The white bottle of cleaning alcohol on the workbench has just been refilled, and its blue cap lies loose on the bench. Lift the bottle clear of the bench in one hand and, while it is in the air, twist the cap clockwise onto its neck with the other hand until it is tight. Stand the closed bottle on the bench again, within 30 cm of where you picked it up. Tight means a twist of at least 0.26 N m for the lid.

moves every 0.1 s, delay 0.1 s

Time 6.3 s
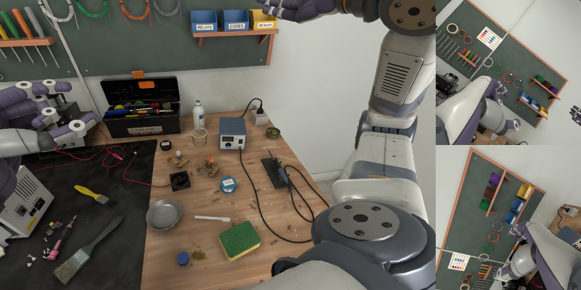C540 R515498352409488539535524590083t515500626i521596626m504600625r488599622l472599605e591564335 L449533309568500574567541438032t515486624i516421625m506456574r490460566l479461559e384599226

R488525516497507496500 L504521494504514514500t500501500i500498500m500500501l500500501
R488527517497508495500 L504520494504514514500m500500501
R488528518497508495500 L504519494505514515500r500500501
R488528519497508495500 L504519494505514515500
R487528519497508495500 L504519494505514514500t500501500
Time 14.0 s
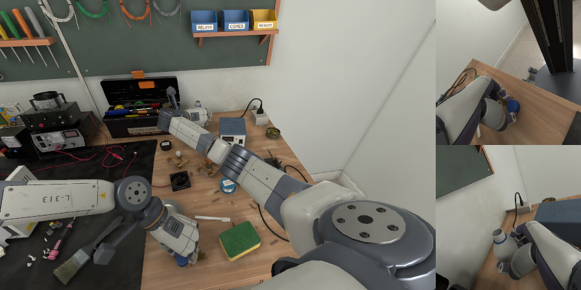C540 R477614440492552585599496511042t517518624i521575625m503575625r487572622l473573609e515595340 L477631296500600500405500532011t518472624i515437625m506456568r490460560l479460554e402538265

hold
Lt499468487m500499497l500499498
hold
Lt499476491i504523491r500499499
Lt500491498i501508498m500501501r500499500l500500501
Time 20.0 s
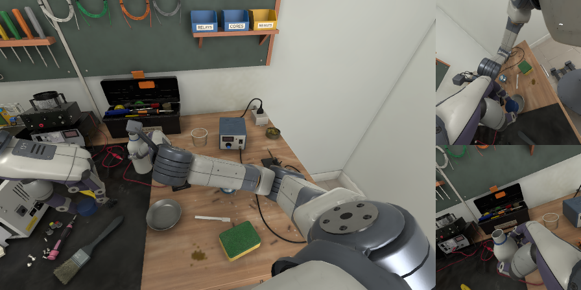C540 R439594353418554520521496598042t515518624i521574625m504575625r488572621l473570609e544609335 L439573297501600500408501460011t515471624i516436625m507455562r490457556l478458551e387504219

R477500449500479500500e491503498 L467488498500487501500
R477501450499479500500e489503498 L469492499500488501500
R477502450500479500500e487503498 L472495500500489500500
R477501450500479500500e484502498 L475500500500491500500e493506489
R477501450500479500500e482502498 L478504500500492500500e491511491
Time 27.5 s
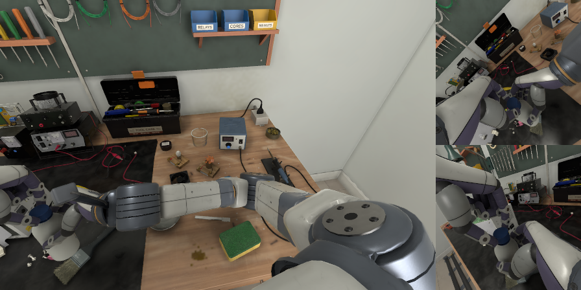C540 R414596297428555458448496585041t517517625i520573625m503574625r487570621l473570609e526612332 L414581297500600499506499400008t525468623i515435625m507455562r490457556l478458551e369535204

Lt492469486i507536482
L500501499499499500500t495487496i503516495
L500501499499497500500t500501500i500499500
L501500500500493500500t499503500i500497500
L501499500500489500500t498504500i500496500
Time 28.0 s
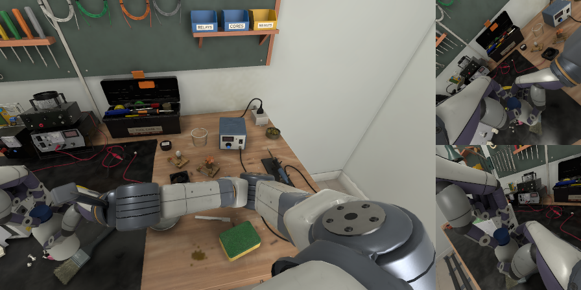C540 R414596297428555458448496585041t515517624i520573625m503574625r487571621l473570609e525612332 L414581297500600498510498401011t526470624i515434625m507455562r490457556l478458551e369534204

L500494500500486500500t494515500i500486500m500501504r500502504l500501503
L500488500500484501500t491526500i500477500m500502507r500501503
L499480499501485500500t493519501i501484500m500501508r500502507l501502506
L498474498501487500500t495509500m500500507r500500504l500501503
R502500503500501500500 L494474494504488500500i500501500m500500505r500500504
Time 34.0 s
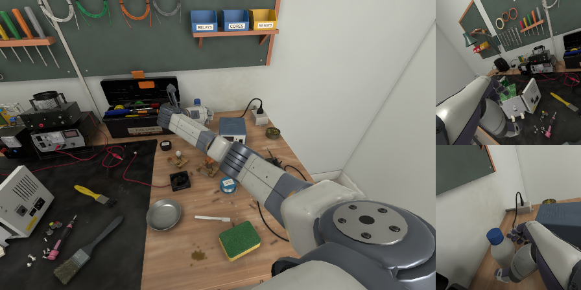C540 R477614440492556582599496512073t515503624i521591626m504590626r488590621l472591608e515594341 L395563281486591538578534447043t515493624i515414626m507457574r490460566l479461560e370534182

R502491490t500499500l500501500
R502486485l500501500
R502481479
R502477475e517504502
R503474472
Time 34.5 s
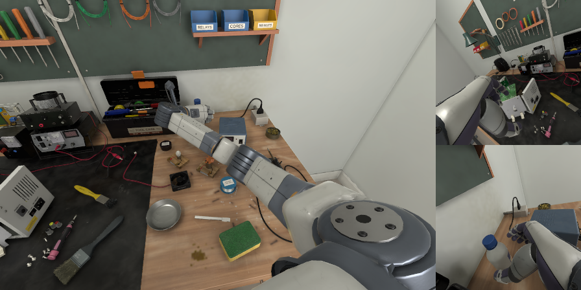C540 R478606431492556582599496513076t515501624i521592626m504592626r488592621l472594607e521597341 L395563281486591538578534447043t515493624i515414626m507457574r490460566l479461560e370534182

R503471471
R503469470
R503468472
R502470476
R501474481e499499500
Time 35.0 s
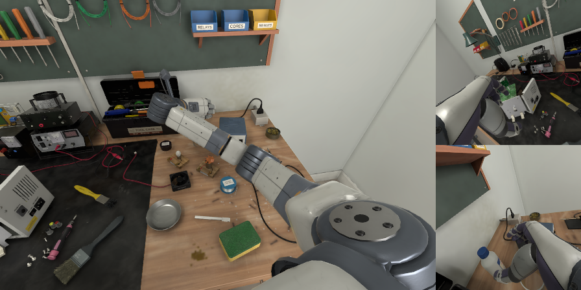C540 R479593418492556582599496513076t515501624i521592626m504592625r488592621l472594607e526597342 L395563281486591538578534447043t515493624i515414626m507457574r490460566l479461560e370534182

R501482487e493506495
R501490492e490511492
R501496497e493508494
hold
hold
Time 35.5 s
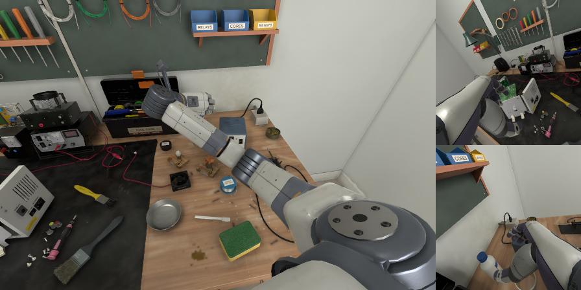C540 R480586414492557582599496513076t515501624i521592626m504592625r488592621l472594607e524600340 L395563281486591538578534447043t515493624i515414626m507457574r490460566l479461560e371534182

hold
R499500500
hold
hold
hold
hold
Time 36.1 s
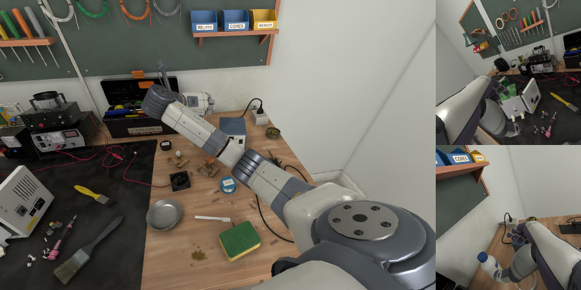C540 R480586414492556582599496512076t515501624i521592626m504592625r488592621l472594607e523600340 L395563281486591538578534447043t515493624i515414626m507457574r490460566l479461560e370534182

hold
hold
hold
hold
hold
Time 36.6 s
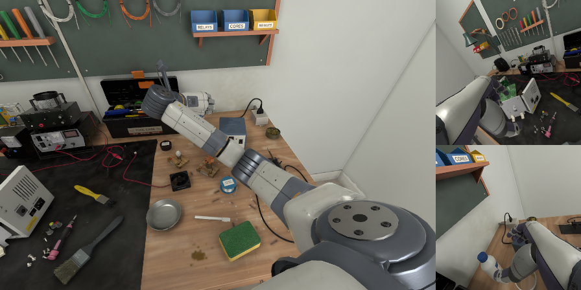C540 R480586414492556582599496512076t515501624i521592626m504592626r488592621l472594607e523600340 L395563281486591538578534447043t515493624i515414626m507457574r490460566l479461560e370534182

hold
hold
hold
hold
hold
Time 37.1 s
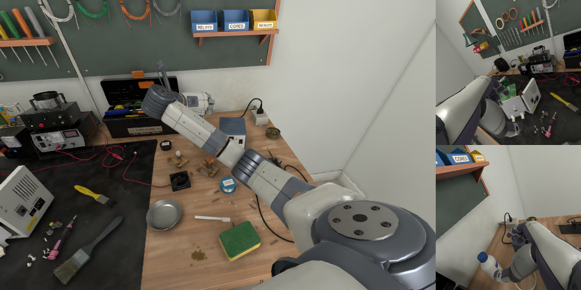C540 R480586414492556582599496512076t515501624i521592626m504592625r488592621l472594607e523600340 L395563281486591538578534447043t515493624i515414626m507457574r490460566l479461560e370534182

done
